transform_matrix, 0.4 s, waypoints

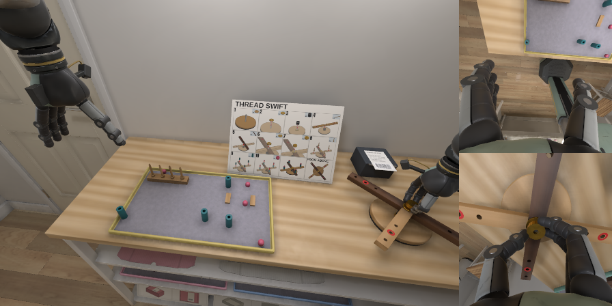R 580 -512 95, 0 1 -100, 85 -53 -1, 21, tips 0 -19 144, 23 12 144, 0 20 147, -23 80 144. L 470 365 355, 0 0 -100, 0 -100 0, 126, tips 0 76 145, 23 -74 147, 0 -74 147, -23 -74 147. Base. Camera 140 9 614, 77 9 -64, 11 -99 0
right matrix: 0.529 0.848 0.000 0.580 0.848 -0.529 0.012 -0.512 0.010 -0.006 -1.000 0.095; gripper: 0.021; thumb: 0.000 -0.019 0.144; index: 0.023 0.012 0.144; middle: 0.000 0.020 0.147; ring: -0.023 0.080 0.144
left matrix: 1.000 0.000 -0.002 0.470 0.000 -1.000 0.001 0.365 -0.002 -0.001 -1.000 0.355; gripper: 0.126; thumb: 0.000 0.076 0.145; index: 0.023 -0.074 0.147; middle: 0.000 -0.074 0.147; ring: -0.023 -0.074 0.147
base: 0.000 0.000 0.000

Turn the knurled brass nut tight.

right matrix: 0.705 0.709 -0.001 0.579 0.709 -0.705 0.013 -0.511 0.009 -0.009 -1.000 0.096; gripper: 0.007; thumb: 0.000 0.000 0.136; index: 0.023 0.005 0.142; middle: 0.000 -0.001 0.139; ring: -0.023 0.078 0.146
left matrix: 1.000 0.000 -0.003 0.470 0.000 -1.000 -0.001 0.366 -0.003 0.001 -1.000 0.355
